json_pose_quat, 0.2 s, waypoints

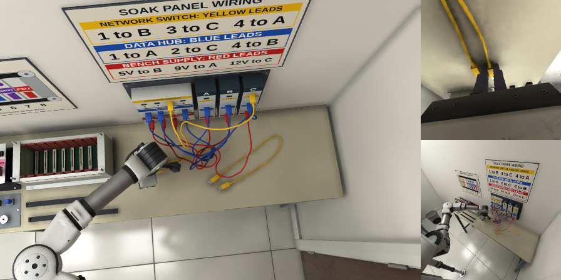R 727 -1 15, 1 30 -95, -100 3 0, 12. Base. Camera 491 -165 1189, 24 -6 -97, -25 -97 0
{"arm": {"position": [0.727, -0.001, 0.015], "rotation": [0.111, -0.689, 0.708, 0.105], "gripper": 0.012}, "base": [0.000, 0.000, 0.000]}

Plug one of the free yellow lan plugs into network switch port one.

{"arm": {"position": [0.727, -0.001, 0.026], "rotation": [0.117, -0.686, 0.710, 0.103], "gripper": 0.000}}
